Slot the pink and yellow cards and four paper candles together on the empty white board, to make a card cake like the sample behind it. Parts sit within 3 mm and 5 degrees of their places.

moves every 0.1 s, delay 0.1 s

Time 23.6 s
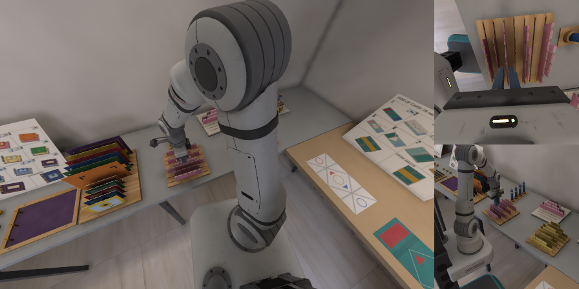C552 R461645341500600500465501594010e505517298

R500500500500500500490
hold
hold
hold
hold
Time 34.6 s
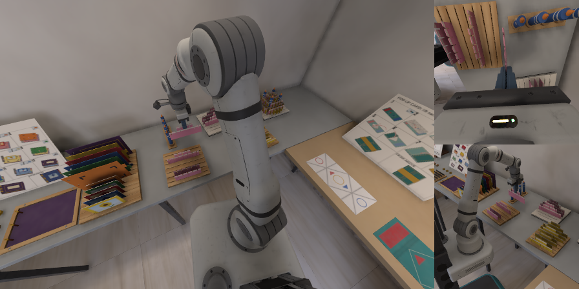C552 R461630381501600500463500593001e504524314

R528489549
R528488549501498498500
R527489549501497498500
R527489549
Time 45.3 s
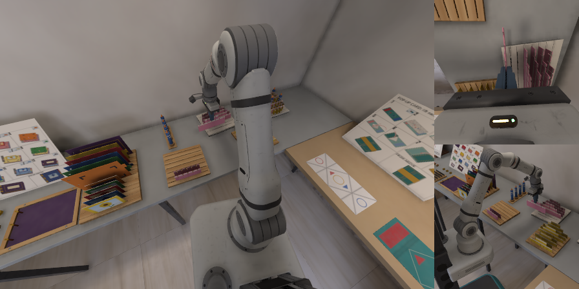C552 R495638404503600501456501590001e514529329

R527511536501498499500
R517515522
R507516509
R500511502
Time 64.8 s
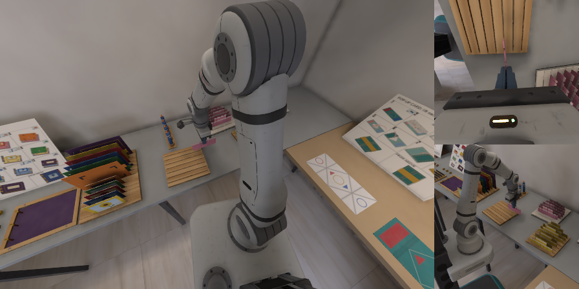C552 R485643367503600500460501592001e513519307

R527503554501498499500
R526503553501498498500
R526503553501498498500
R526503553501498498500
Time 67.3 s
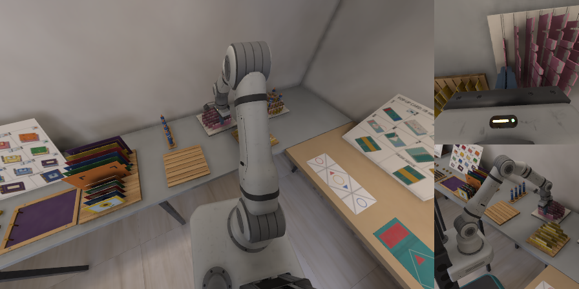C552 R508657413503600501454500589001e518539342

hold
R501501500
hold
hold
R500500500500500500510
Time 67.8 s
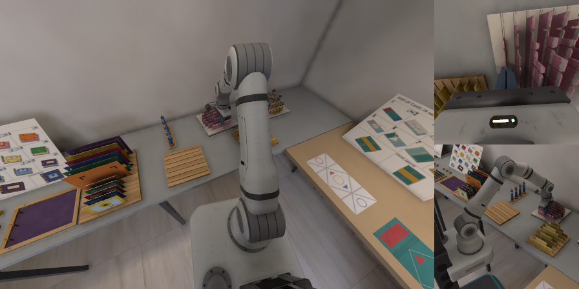C552 R508658414500600500454500589001e519540343

R500500500500500500509
hold
hold
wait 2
R500492499
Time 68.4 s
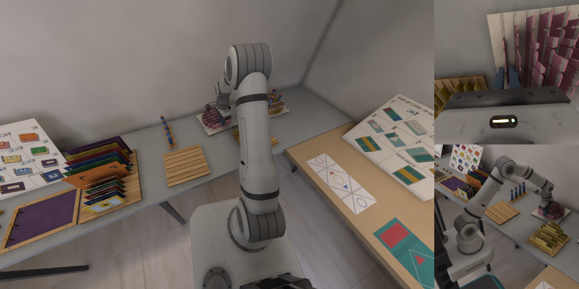C552 R508658414500600500454500589010e519540343

R500483499
R500470500
R501461500
R507456499
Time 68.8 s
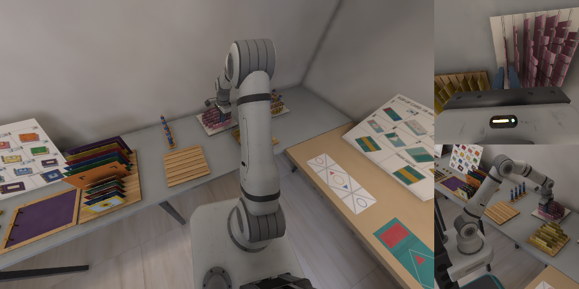C552 R508650414500600500454500589010e519538340

R516457496
R531468494
R544480492
R552491490
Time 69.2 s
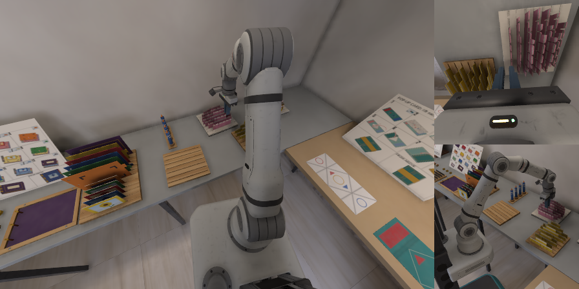C552 R517635412500600500454500589010e523531332

R554495490
R555497490
R554498490
R550503490
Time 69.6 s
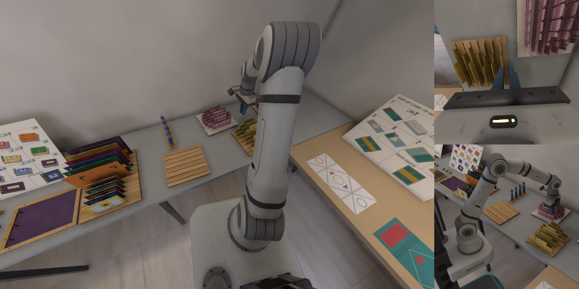C552 R539633408500600500454500589010e532528328

R542508492
R526514495
R511515498
R501511499
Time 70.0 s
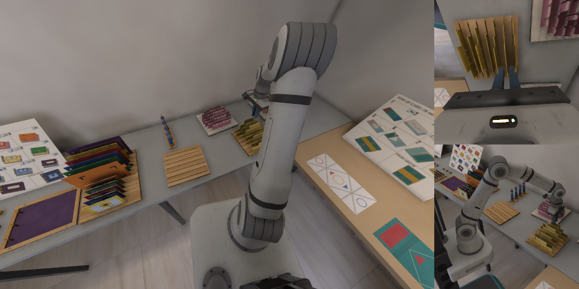C552 R553637405500600500454500589010e539528328

R500504500
hold
hold
R501504500
R502510501
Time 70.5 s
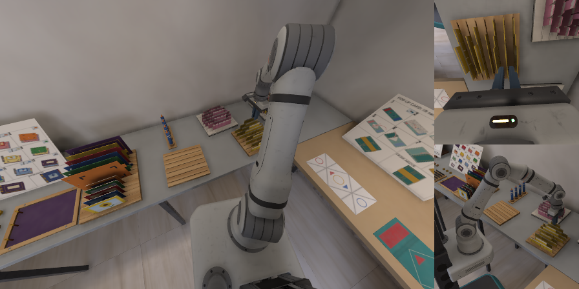C552 R553639405500600500454500589010e540529329

R502515501
R501516500
R500515499
R500512499
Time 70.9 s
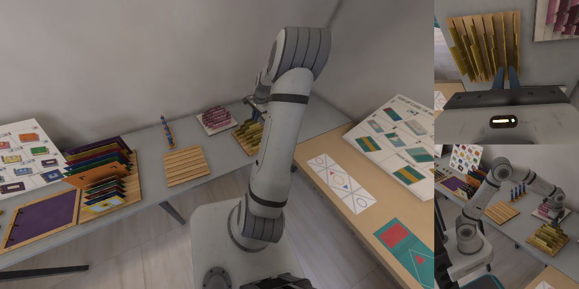C552 R554644405500600500454500589010e540531331

R500507500
hold
R500500500
R500500500500501500490
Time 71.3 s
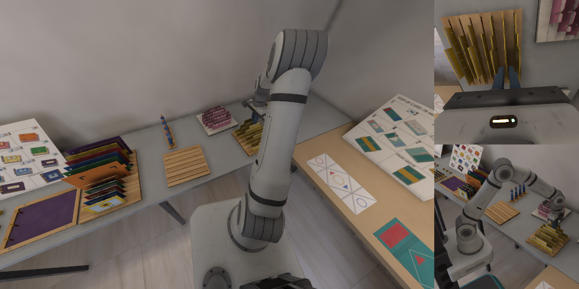C552 R554647405500600500454500589010e541532333

hold
R500500500500500500500
hold
hold
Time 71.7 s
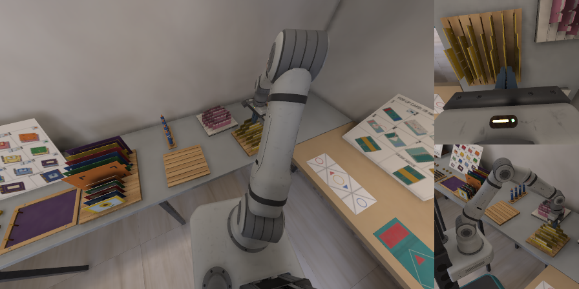C552 R554647405500600500454500589002e541532333

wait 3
R500491500
R500481500
R500467500
R500457500
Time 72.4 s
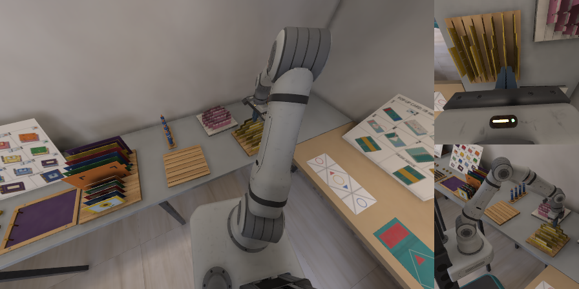C552 R553642405500600500454500589001e540530331

R499450500500499500500
R496450501500497500500
R489459505500491500500
R482470509500485500500
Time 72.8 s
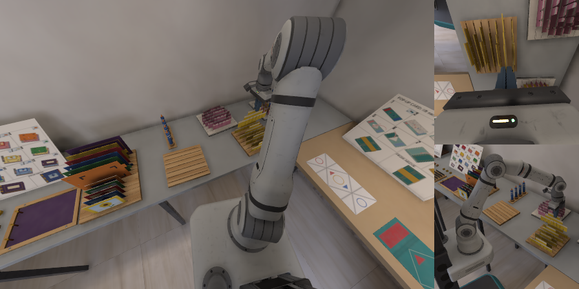C552 R552623406500600500452500588001e539525323

R477484512500481500500
R475492512500480500500
R475498512499480500500
R475498512499480500500
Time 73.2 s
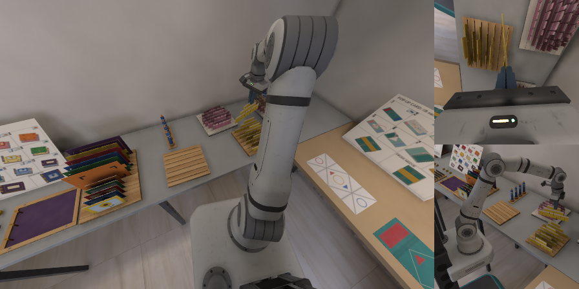C552 R543617410500600500431500572001e535525323

R475498513500480500500
R475497512501480500500
R475498512500480500500
R475498512500480500500
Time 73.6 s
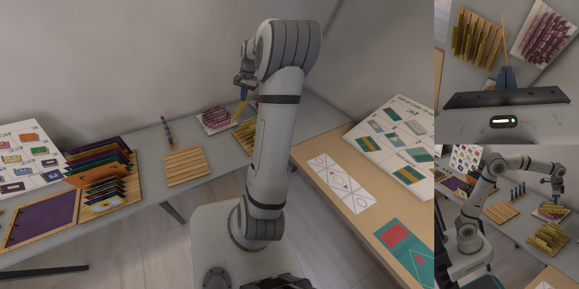C552 R533616415500600500413500550001e532527327

R475498512500480500500
R475497511500480500500
R475497511500480500500
R475498512500479501500
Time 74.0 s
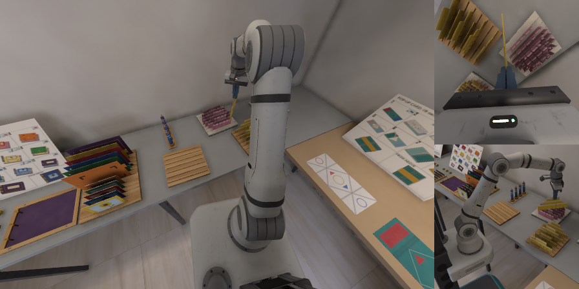C552 R523615420501600500403501523001e528530331

R475498512500479501500
R475497512500480500500
R475497512500480500500
R475497512500480500500
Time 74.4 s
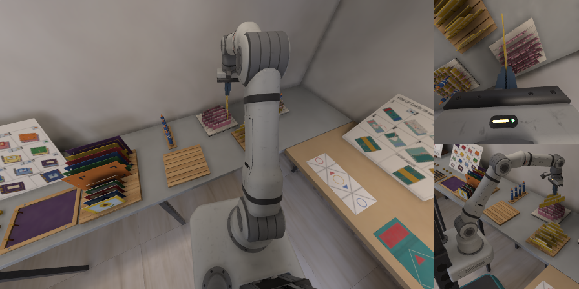C552 R513614425500600499400500494001e523533335

R476498512501480500500
R476498512501480500500
R477502511500481500500
R479507510500483500500
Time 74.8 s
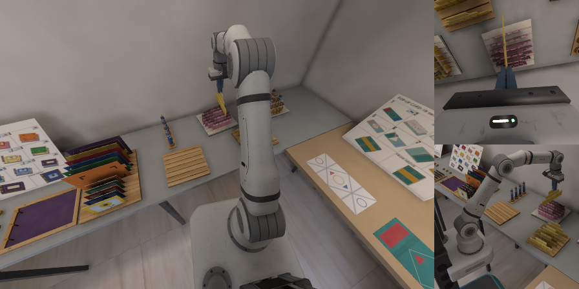C552 R503613430500600500406500466001e519537340

R486514506500489500500
R494516503
R499511500500499500500
hold
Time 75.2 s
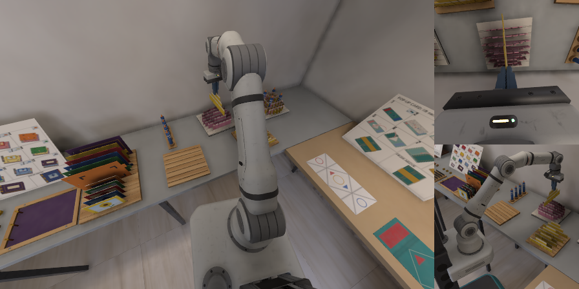C552 R498618432501600500411500454001e516541343

hold
hold
R501504500
R501508500
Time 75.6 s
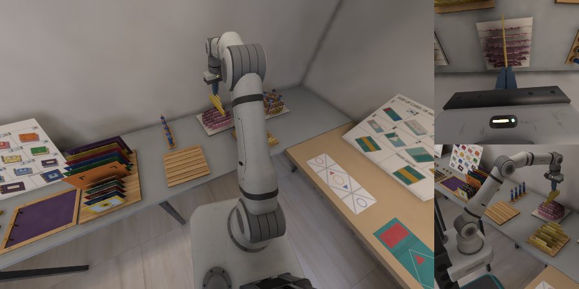C552 R498619432501600500411500454001e516541343

R501512500
R500515500
R500519499
R500522499
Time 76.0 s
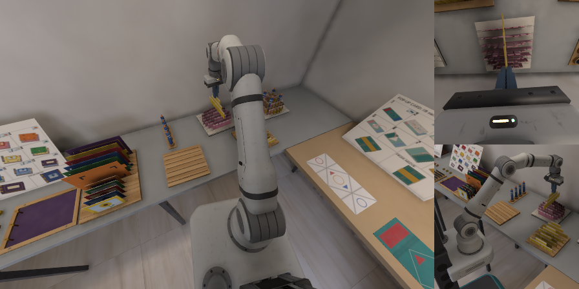C552 R498624432501600500411500454001e516542344

R500521500
R500519500
R500516500
R500514499
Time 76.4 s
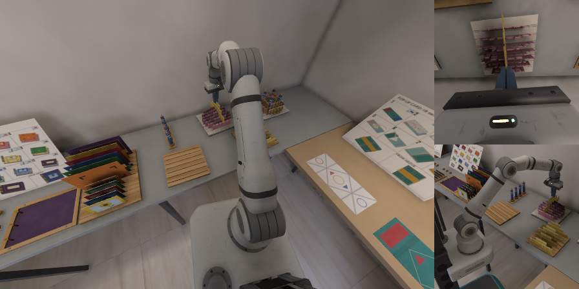C552 R498633432501600500411500454001e515544346

R500514499
R500514499
R500515500
R501515500
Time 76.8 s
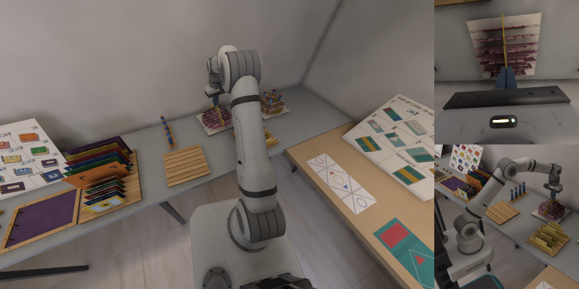C552 R498639432501600500411500454001e515546347

R501514500
R500513499
R500511499
R500511500
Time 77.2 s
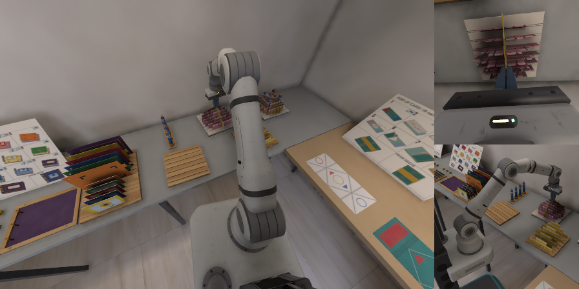C552 R498642433500600501411501454001e515547349

hold
hold
hold
hold
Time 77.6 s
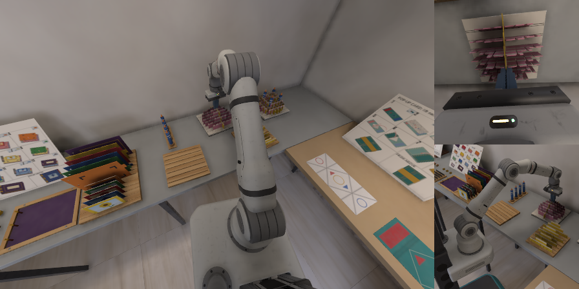C552 R498644432500600500411500454001e515548349

hold
R500500499500500500510
R500500499500500500509
hold
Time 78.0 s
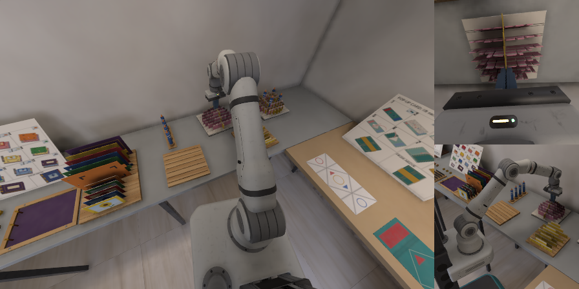C552 R498644432500600500411500454001e515548349

hold
hold
hold
hold
hold
